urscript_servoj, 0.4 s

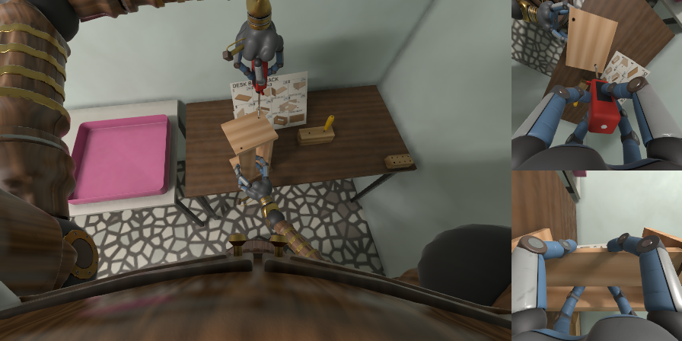R joints -36 -16 -1 80 23 28 25, 546 49 168, 89 45 0, 32 -64 70, 100, tips 0 -62 177, 51 -12 175, -10 57 177, -58 10 177. L joints 25 93 -91 99 89 -86 -19, 685 2 562, 8 -1 -100, 6 100 -1, 31, tips 0 25 176, 15 -12 173, -21 -25 176, -34 13 179. Torso joints 615. Base. Camera 98 2 1077, 42 1 -91, 2 -100 0
servoj([-0.6317, -0.2836, -0.0184, 1.3942, 0.4001, 0.4943, 0.4300]) # right
rq_move(125) # right
set_thumb([0.000, -0.062, 0.177]) # right
set_index([0.051, -0.012, 0.175]) # right
set_middle([-0.010, 0.057, 0.177]) # right
set_ring([-0.058, 0.010, 0.177]) # right
servoj([0.4337, 1.6298, -1.5945, 1.7299, 1.5447, -1.5021, -0.3311]) # left
rq_move(214) # left
set_thumb([0.000, 0.025, 0.176]) # left
set_index([0.015, -0.012, 0.173]) # left
set_middle([-0.021, -0.025, 0.176]) # left
set_ring([-0.034, 0.013, 0.179]) # left
set_torso([0.615])
set_base([0.000, 0.000, 0.0000])

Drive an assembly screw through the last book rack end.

servoj([-0.6237, -0.2844, -0.0243, 1.3973, 0.4052, 0.4931, 0.4171]) # right
rq_move(144) # right
set_thumb([-0.001, -0.029, 0.168]) # right
set_index([0.016, 0.024, 0.159]) # right
set_middle([0.016, 0.012, 0.157]) # right
set_ring([-0.013, -0.023, 0.156]) # right
servoj([0.4270, 1.6227, -1.6034, 1.7299, 1.5351, -1.5035, -0.3247]) # left
rq_move(234) # left
set_thumb([0.005, -0.002, 0.157]) # left
set_index([-0.013, -0.003, 0.152]) # left
set_middle([-0.010, 0.014, 0.151]) # left
set_ring([0.022, 0.005, 0.134]) # left
set_base([0.000, 0.000, 0.0003])
